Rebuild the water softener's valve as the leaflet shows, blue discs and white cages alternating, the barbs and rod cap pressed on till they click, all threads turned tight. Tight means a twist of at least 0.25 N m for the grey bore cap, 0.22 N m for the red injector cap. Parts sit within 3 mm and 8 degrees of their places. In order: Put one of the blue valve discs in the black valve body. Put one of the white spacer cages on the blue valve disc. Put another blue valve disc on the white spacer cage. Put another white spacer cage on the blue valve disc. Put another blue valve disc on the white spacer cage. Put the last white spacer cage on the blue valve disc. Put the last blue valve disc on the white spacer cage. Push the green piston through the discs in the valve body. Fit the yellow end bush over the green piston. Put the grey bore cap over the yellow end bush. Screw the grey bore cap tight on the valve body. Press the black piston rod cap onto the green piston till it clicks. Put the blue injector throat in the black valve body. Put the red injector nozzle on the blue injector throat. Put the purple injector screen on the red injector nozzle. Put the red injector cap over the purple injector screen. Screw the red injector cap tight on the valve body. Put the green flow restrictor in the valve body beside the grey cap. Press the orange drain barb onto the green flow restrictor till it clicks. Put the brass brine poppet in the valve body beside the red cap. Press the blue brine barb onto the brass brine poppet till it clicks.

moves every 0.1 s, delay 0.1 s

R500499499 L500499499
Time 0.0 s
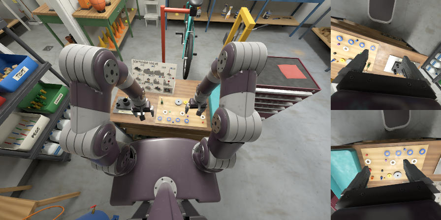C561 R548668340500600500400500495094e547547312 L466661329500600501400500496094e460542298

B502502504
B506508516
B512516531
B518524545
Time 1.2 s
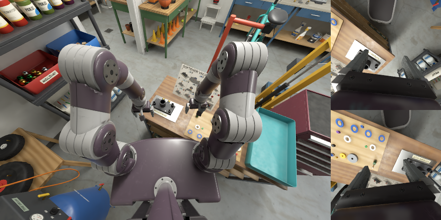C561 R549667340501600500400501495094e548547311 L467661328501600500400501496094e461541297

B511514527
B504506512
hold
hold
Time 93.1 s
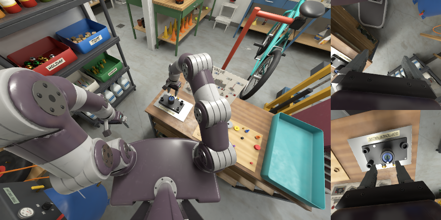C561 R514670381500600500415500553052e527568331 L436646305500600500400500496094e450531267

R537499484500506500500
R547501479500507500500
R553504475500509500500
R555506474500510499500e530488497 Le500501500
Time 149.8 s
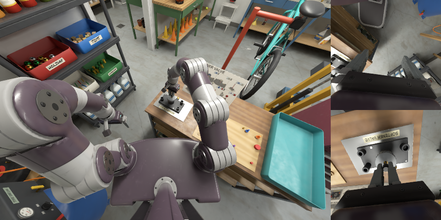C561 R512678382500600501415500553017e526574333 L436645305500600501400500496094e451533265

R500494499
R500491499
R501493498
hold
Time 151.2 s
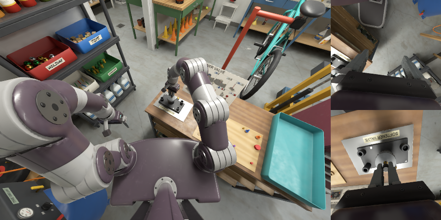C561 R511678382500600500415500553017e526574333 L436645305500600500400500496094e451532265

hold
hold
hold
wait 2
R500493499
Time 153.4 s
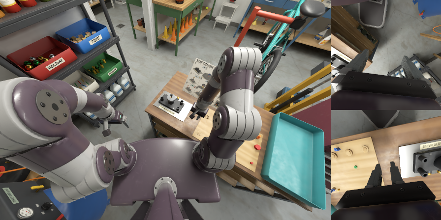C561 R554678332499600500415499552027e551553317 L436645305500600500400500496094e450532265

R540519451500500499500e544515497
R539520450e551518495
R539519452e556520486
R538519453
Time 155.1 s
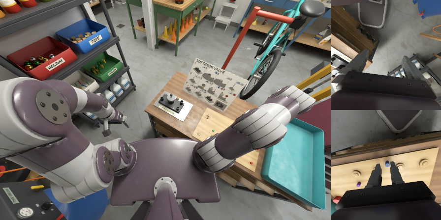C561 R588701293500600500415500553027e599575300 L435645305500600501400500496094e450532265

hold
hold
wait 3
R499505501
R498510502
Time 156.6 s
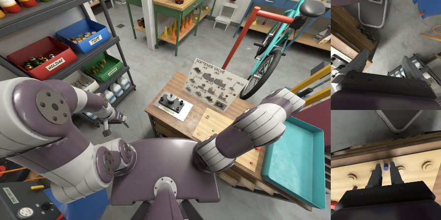C561 R587707294500600500415500553013e600582303 L435645305500600501400500496094e450532265

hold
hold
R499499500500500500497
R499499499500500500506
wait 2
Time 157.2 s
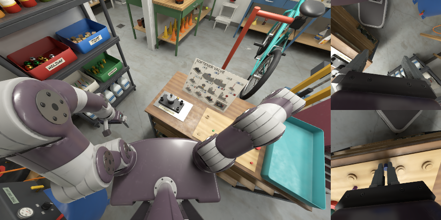C561 R587706294500600500415500553013e600581302 L435645305500600501400500496094e450532265

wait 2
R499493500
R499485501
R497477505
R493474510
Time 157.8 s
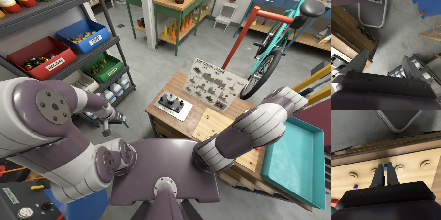C561 R587702294500600500415500553013e597575302 L435645305500600501400500496094e450532265

R486477521
R478482533
R472484544
R468484551
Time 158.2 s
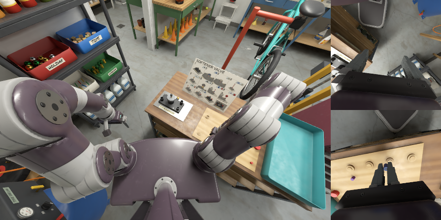C561 R580693305501600499415501553013e581566313 L435645305500600501400500496094e450532265

R466483553
R466483553e456485521 Le501500500
R467485553
R467487553
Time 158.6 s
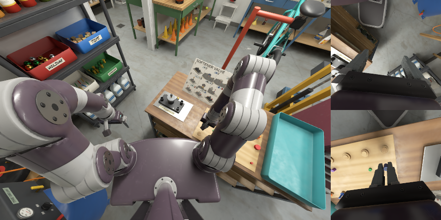C561 R567687325500600499415501553013e565560320 L436645305500600501400500496094e451532265

R466489554
R464490556
R464491555
R464492554
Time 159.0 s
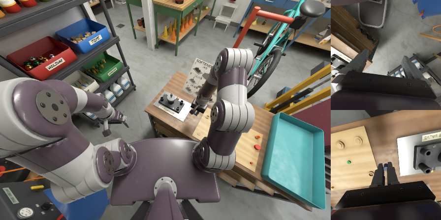C561 R553682347501600499415501553013e550559325 L435645305500600501400500496094e450532265

R466493552
R469494548
R475499538
R482506526501500501500
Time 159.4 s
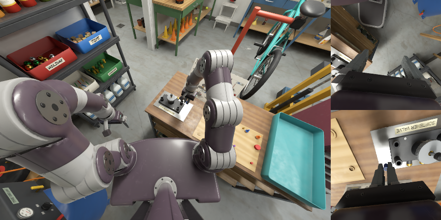C561 R539679369501600499415501553013e541564330 L436645305500600501400500496094e451532265

R490511514
R497512506
R500508501
hold
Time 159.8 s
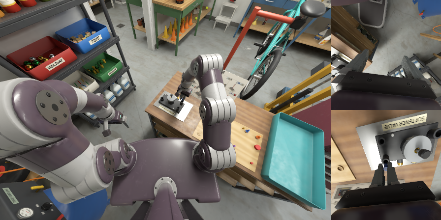C561 R534682377500600500415500553013e538571334 L436645305500600501400500496094e451532264

hold
hold
hold
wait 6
R500503498
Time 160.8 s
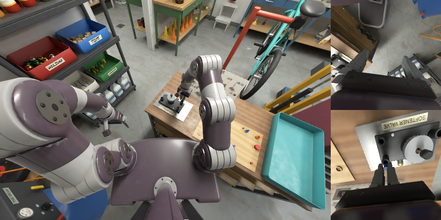C561 R534683377500600500415500553013e538571334 L436645305500600500400500496094e451532265

R501508497
R501510498
R500509498
R500508499
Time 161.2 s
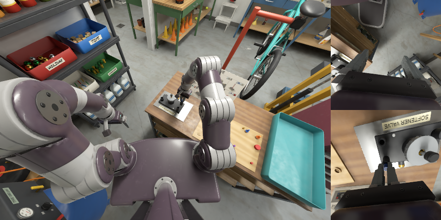C561 R534687376500600500415500553013e538574335 L436645305500600501400500496094e451532265

R501508499
R501505499
hold
hold
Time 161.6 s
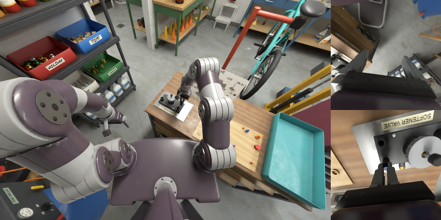C561 R534690376500600500415500553013e538576336 L436645305500600500400500496094e451532265

hold
R501499499500500500510
hold
hold
hold
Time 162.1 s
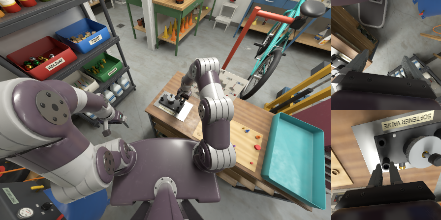C561 R534689376500600500415500553023e538576336 L436645305500600501400500496094e451532265

hold
hold
R500493499
R501486498500500500503
R503483496
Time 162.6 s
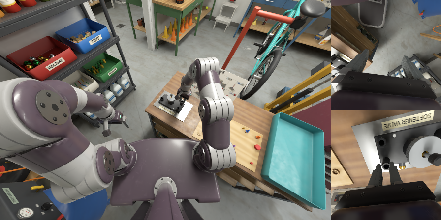C561 R534688376500600500415500553023e538574335 L436645305500600500400500496094e451532264

R507485493
R514490486
R521495478
R531498468
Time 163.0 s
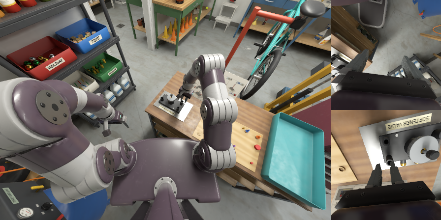C561 R537683373500600500415500553026e540569333 L436645305500600500400500496094e451532265

R539499461
R543499456
R544499455
R544500455
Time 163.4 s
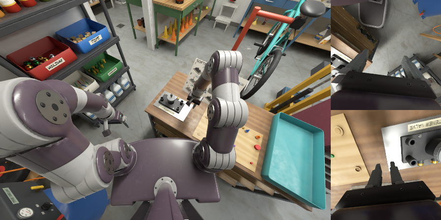C561 R552683358499600500415499552026e550563328 L436645305500600500400500496094e451532265

R544500455
R544500454
R544500454
R544501454
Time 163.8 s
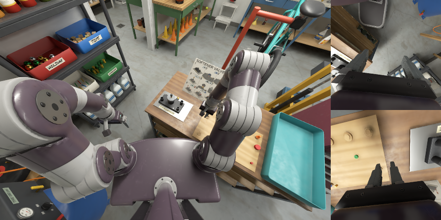C561 R571683339499600500415499552026e565559321 L436645305500600500400500496094e450532265

R544501455
R544503456
R543505455
R543507455
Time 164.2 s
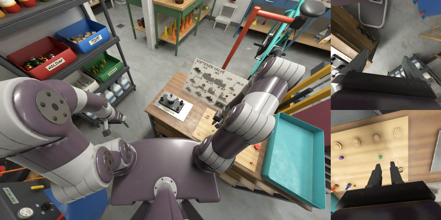C561 R593684318499600500415499552026e586559307 L435645305500600501400500496094e450532265

R543508455
R544508456500500499500
R544508456
R545508456
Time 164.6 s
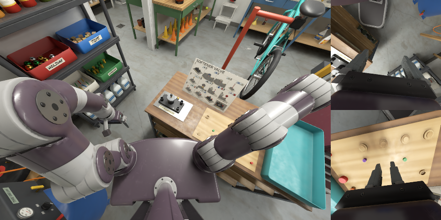C561 R609687302499600500415499552026e598562296 L435645305500600501400500496094e450532265

R545508456
R544509456
R544509456
R542508458
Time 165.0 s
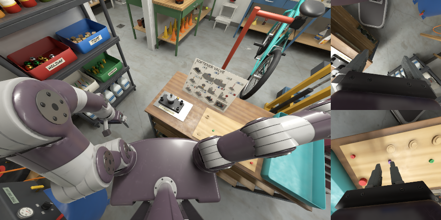C561 R628691284499600501415499552026e609567279 L435645305500600501400500496094e450532265

R539508461
R531511469
R521514479500501499500
R512514489
